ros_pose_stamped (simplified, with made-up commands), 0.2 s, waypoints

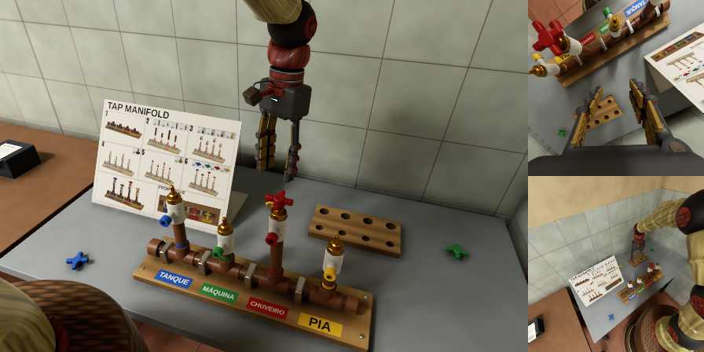R 423 -380 250, -6 5 -100, 75 66 -1, 56. Base. Camera -177 -322 638, 82 -4 -57, -4 -100 2
pose: {position: {x: 0.4227, y: -0.3799, z: 0.2500}, orientation: {x: -0.410, y: -0.911, z: -0.013, w: 0.037}}
gripper: {position: 0.0559}
base: {forward: 0.0000, left: 0.0000, turn_left: 0.000}

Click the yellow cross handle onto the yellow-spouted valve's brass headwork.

pose: {position: {x: 0.4627, y: -0.3815, z: 0.2100}, orientation: {x: -0.350, y: -0.936, z: -0.009, w: 0.025}}
base: {forward: 0.0003, left: 0.0006, turn_left: 0.000}
